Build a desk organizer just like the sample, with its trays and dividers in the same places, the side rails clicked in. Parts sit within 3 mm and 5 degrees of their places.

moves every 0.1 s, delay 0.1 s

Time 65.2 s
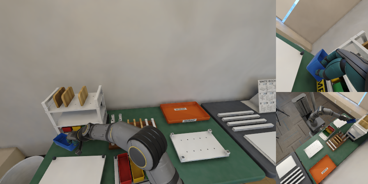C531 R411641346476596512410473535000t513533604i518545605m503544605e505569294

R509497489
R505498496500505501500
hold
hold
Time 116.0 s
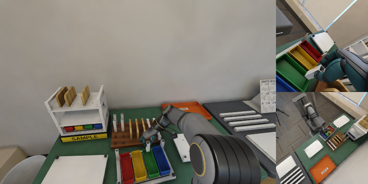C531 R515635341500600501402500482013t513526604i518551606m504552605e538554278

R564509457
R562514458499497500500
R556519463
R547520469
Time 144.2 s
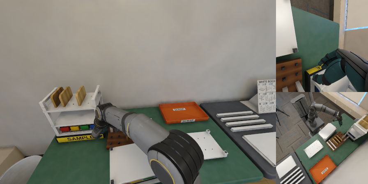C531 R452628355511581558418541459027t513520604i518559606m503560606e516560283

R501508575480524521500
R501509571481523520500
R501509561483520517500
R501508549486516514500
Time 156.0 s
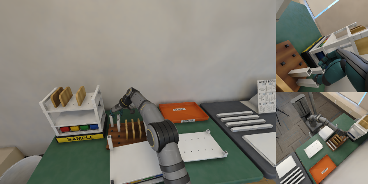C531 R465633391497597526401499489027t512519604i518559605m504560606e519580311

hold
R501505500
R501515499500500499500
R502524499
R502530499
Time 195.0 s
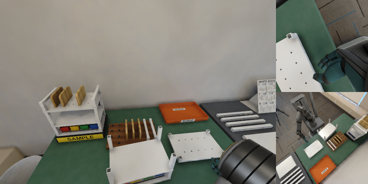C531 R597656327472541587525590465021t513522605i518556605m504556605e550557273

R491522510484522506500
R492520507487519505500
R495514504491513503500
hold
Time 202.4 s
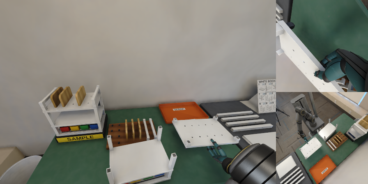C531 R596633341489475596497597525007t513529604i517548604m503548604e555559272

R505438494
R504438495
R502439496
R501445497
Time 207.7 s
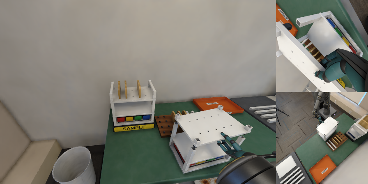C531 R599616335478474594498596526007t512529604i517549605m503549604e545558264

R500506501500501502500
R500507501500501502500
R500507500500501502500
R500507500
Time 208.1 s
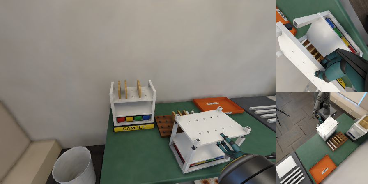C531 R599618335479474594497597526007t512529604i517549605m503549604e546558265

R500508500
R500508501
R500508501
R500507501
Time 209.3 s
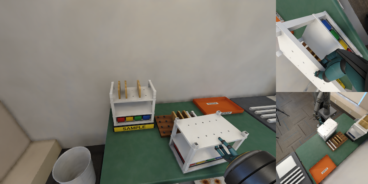C531 R599625335480474594496596526007t512529604i517549605m503549604e551559267

hold
hold
R500499501
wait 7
R500500501500500500500t501522490i499490496m501493497
Rt500510497i500496499m501497499
Rt500499500i500501500m500501500
Rt500499500
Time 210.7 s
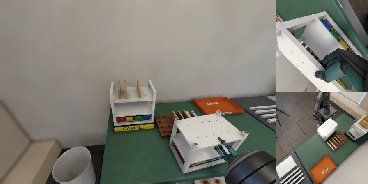C531 R599625335480474595496597526007t512528604i517548605m503549604e551559267

Rt500499500i500502500m499502500
Rt500498500i500502500m500502500
Rt500495500i500505500m500505500
Ri500506500m500506500
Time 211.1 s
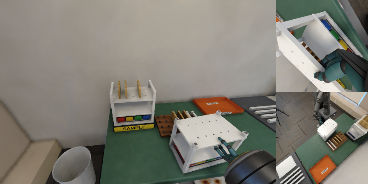C531 R599625335480474594496597526013t512526605i517551605m503551604e551559267

Rt501497500i500504501m500504501
hold
R500500500
R501501493
R503501484i500501500m500501500
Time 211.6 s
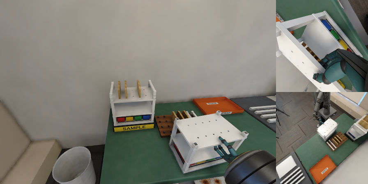C531 R599626335480474594496596526021t513522605i517556606m503556605e551559267

R508499474499499499500t500498500i500502500m500502500
R512495467497498497500
R521488464494495492500
R528481464490492487500
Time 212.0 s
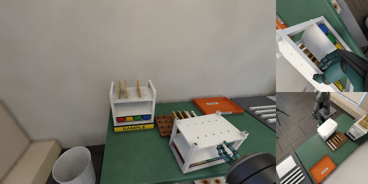C531 R601625328479475595497597525024t513521605i517558606m503558605e551559266

R532478468488489484500
R532479473487489483500
R524485481490491487500
hold
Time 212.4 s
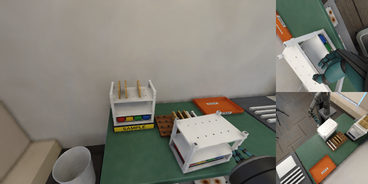C531 R609619321466490593510599514025t513520605i517558606m503558605e552558267

hold
hold
hold
hold
B501498500
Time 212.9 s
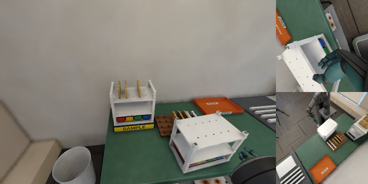C531 R612617318462496593514598511025t513520605i517558606m503558605e553558267

B503489500
B506475500
B510460501
B513449501
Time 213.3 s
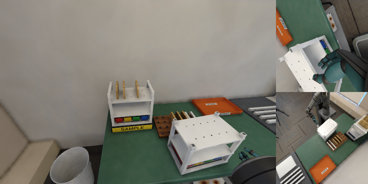C531 R613615317464495593515598510025t513520605i517558606m503558605e552556266

B515441501
B515438501
B515439501
B514445501
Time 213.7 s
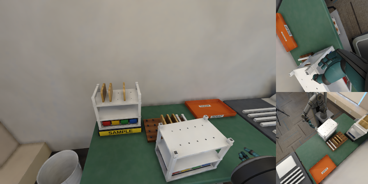C531 R614611319463495593514598511025t513520605i517558606m503558605e553551267

R499499501 B511455500
B508468500
B504484500
hold
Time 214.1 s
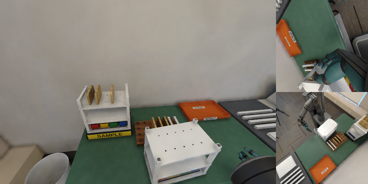C531 R612614319462495593514598511025t513520605i517558606m503558605e552555267

hold
hold
hold
hold
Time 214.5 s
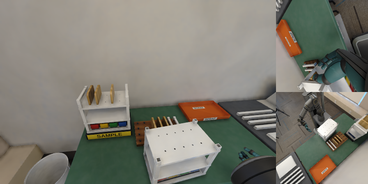C531 R612613319462495593514598511025t513520605i517558606m503558605e553554268

hold
R498497517496496494500
R496494534491492487500
R492492553486487480500
R489491564482485475500
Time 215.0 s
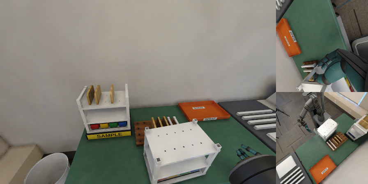C531 R611613324458502591520598507025t513520605i517558606m503558605e552554268

R487493570481483472500
R484496572480483471500
R482501573480482471500
R479505572480482471500
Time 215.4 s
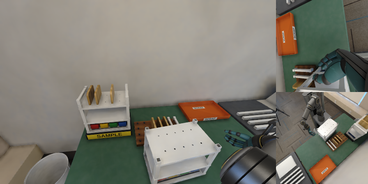C531 R607612343448532579545589494025t513520605i517558606m503558605e550554271

R476510571481482471500
R474514569481482471500
R472519567481482471500
R470524564481482471500
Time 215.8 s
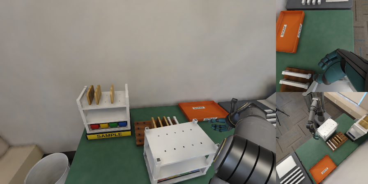C531 R600616363448561560570570489025t513520605i517558606m503558605e551556278

R468529562481482470500
R466533559480483470500
R465537556480483470500
R464541553480483471500
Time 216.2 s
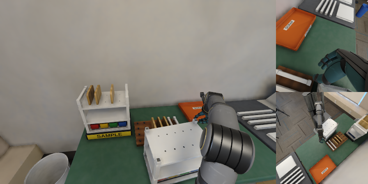C531 R591626380461585536589544492025t513520605i517558606m503558605e550560291

R463544549480482471500
R463546545480482471500
R465544539482484474500
R470539532485486478500
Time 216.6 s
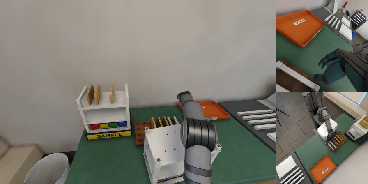C531 R581639393484598512599516503025t513520605i517558606m503558605e545571308

R480527521490491485500
hold
R496506505498498496500
hold
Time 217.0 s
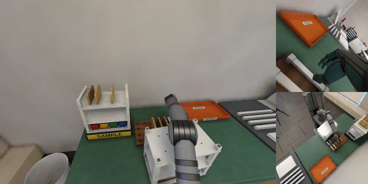C531 R576647399499600500599501512025t513520605i517558606m503558605e539581318

hold
R500500500
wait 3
R501499499
hold
hold
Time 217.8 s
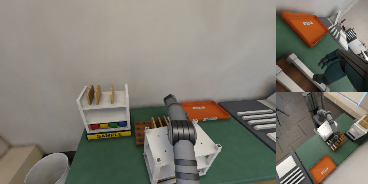C531 R575647400500600500599500512025t513520605i517558606m503558605e539582318

hold
hold
R501510499
R501520498
R501529498
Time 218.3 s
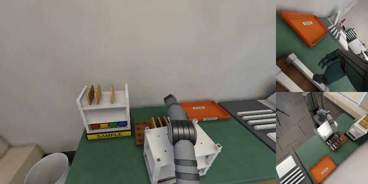C531 R575647400500600500599500512025t513520605i517558606m503558605e539582318

R501531498
R501528499
R501523499
hold
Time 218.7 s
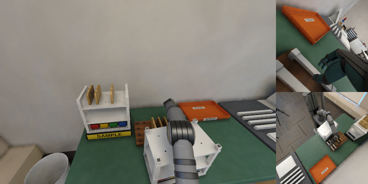C531 R576656399500600500599500512025t513520605i517558606m503558605e538584319

hold
R500503500
Rt500504500i500495500m500497500
Rt500506500i500493500m500495500
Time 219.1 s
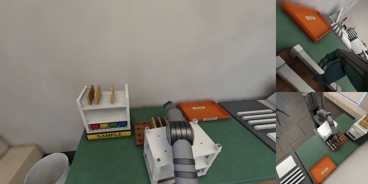C531 R576659399500600500599500512025t513520605i517558606m503558605e538585320

Rt500506500i500493500
Rt500506500i500493499m500495500
Rt500505500i500494499m500495500
Rt500500499i500498499m500495500
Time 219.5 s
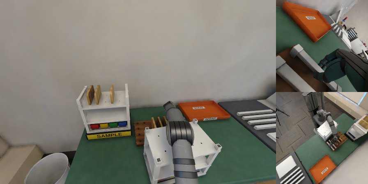C531 R576660399500600500599500512014t513525605i517552606m503553605e538586320

Rt500503499i500497499m501500500
Rt501511497i500493498m501499499
Rt502519494i500489496m501497498
Rt502522492i499486495m500494497
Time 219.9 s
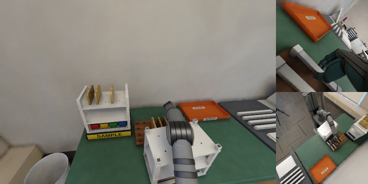C531 R576660399500600500599500512013t513525605i518550606m504551605e538586320

hold
hold
R500490500t502519493i499485494
R501479500500500499500
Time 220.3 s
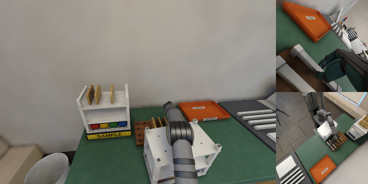C531 R576660399500600500599500512010t513527604i517550606m503551605e538586320

R507466498e506486491
R514457495
R525450489500499500500
R533448483500498500500
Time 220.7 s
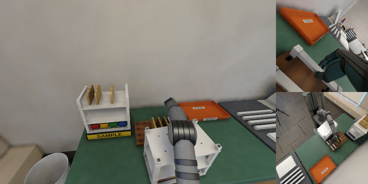C531 R578651398501600500599499512010t512527604i517550606m503551605e539583318

R536445476
R535444470500498500500
R529442465500498500500
R523442461500497500500
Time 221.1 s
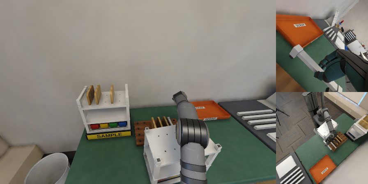C531 R588635392501600500599499514010t512527604i517550606m503551605e543574312

R516442457
R510442455500497500500
R503443452
R497444451499498500500
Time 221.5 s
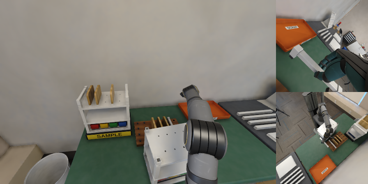C531 R593618380501600501598499517010t512527604i516550606m503551605e543563299

R492447448499498500500
R487451447499498500500
R482459444499498501500
R478467443499498501500
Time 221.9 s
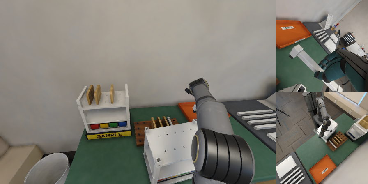C531 R591602364501600501598499520010t512527604i516550606m503551605e541556284

R479479446499498501500
R483488453499498500500
R489496468
R494499482
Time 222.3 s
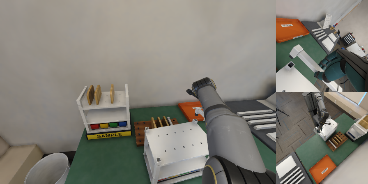C531 R585596349501600501598499522010t512527604i516550606m503551605e538552267

hold
hold
hold
hold
R500501501500500501500
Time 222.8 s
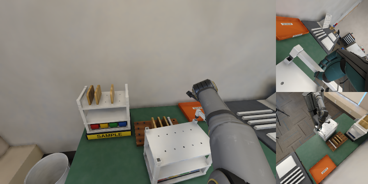C531 R584596346501600500598499522010t512527604i516550606m503551605e537552262

R501503501
R501505501501500502500
R502507501
R501508501
R501508501
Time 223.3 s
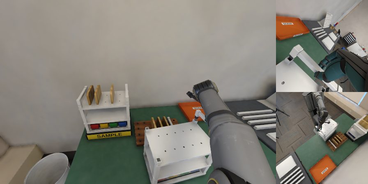C531 R584597346499600501598501522010t512527604i516550606m503551605e537552262

R501508501
R501508500
R501508500
R500508500
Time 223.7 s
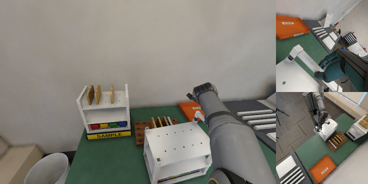C531 R584599346499600501598501522010t512527604i516550606m503551605e537552262

R500508501
R500508501
R500509501
R500509500
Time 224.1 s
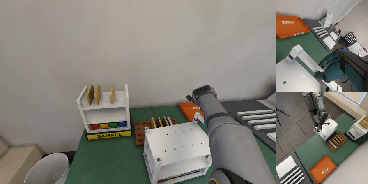C531 R584602346499600501598501522010t512527604i517550606m503551605e537552262

R500508500
R500507500
hold
hold
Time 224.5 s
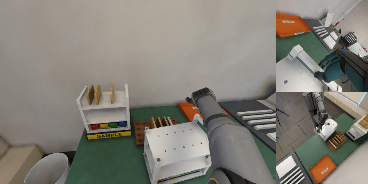C531 R584604346499600501598501522010t512527604i517550606m503551605e537552262

hold
R500502501t502521492i500484493m500494497
R500504501t503529487i500479490m500491496
R500506501t504530486
R500508501i500479490m501491496
R500510501
